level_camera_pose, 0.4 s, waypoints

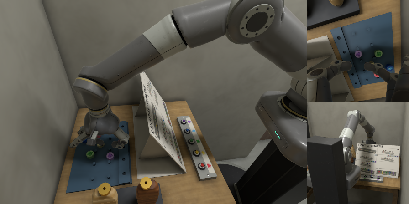R -153 539 381, 1 100 0, -99 1 15, 32, tips 0 -29 158, 30 124 157, 0 26 160, -30 124 157. Base. Camera 1451, 3 64 77, 100 -4 0
R462635345501600500401501515032t500500500i500500500m500500500r500500500 B500500500

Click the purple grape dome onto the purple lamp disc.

R461652345500600500400500508032r500500501
